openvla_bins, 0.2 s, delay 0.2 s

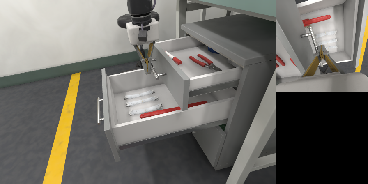R 36 -89 633, 13 76 63, -97 23 -8, 0. Camera 510, -12 -80 -59

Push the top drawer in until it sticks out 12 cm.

136 126 129 128 128 128 0
